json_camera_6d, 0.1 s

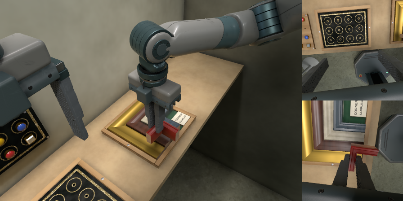R 13 72 590, 5 74 67, 76 41 -51, 17. L -152 91 288, 5 74 67, 54 -59 61, 128. Base. Camera 553, -5 -74 -67
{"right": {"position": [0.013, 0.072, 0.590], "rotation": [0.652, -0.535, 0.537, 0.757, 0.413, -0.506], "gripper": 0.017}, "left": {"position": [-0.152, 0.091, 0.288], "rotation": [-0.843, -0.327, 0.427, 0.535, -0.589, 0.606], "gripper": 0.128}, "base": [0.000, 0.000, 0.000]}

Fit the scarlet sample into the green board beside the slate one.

{"right": {"position": [0.025, 0.060, 0.602], "rotation": [0.370, -0.639, 0.675, 0.927, 0.210, -0.310], "gripper": 0.000}, "left": {"position": [-0.152, 0.091, 0.288], "rotation": [-0.843, -0.327, 0.427, 0.535, -0.588, 0.607], "gripper": 0.128}, "base": [0.000, 0.000, 0.000]}
